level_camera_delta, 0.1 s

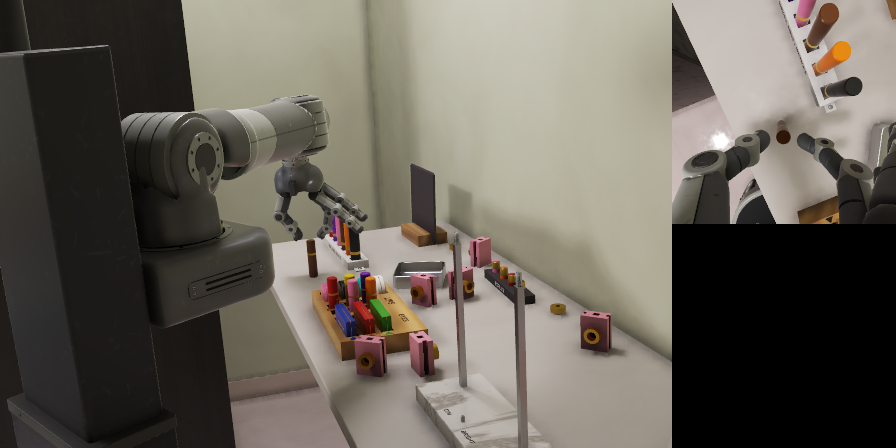R -101 479 1864, 9 98 20, 98 -5 -21, 34, tips 0 -30 176, 30 125 157, 0 27 178, -30 124 157. Base. Camera 593, -2 24 97, 100 8 0

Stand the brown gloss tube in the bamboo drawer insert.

R499516500500500500501t500500500i500501500m500501500r500500500 B500500500
